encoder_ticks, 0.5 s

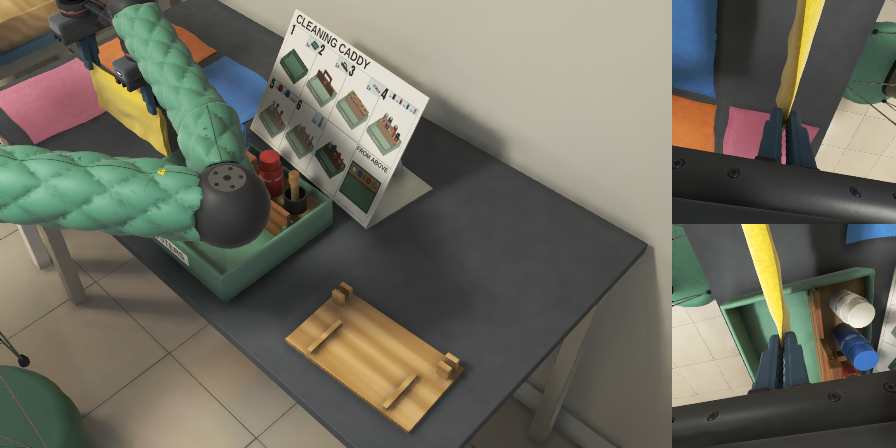R joints 81 57 -81 128 86 -94 -17, 604 -218 1027, 0 -1 -100, 100 -4 0, 4. L joints 84 32 -85 120 86 -94 -5, 612 3 1026, 0 1 -100, -100 4 0, 6. Torso joints 703. Base. Camera -31 -1273 1929, 51 46 -72, 67 -74 0
2972,2691,1123,3506,3029,974,1860,4,3005,2416,1081,3419,3027,975,1994,6,703,0,0,2048

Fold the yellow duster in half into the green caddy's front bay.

2963,2798,1134,3501,3034,986,1750,0,3003,2306,1081,3356,3020,969,2040,8,704,0,0,2048
